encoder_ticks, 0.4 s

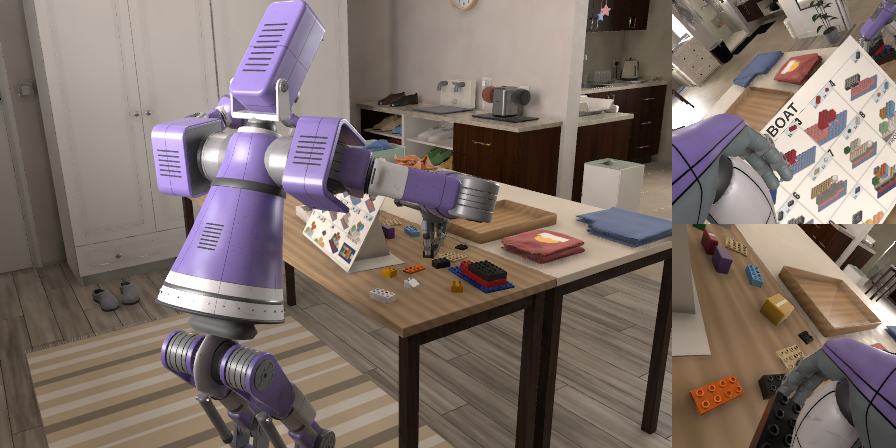R joints 80 67 -74 114 44 -55 52, 502 -260 895, -1 0 -100, 100 9 -1, 58, tips 15 11 124, 24 84 125, 6 84 125, -10 43 56. L joints 115 45 -73 66 106 -77 -38, 610 223 1113, 0 0 -100, -51 86 0, 46, tips 15 -17 124, 23 -78 125, 6 -78 125, -10 -41 66. Torso joints 451. Base. Camera -1073 -834 1498, 83 47 -30, 48 -88 -3
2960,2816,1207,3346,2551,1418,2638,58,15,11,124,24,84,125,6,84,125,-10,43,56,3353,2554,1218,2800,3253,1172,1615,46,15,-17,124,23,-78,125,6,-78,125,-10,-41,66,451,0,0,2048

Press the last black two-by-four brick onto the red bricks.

2977,2753,1232,3227,2485,1278,2846,43,17,40,119,23,69,124,6,70,123,-11,43,56,3353,2554,1218,2799,3253,1172,1615,46,15,-16,124,23,-78,125,6,-78,125,-10,-41,66,451,0,0,2048
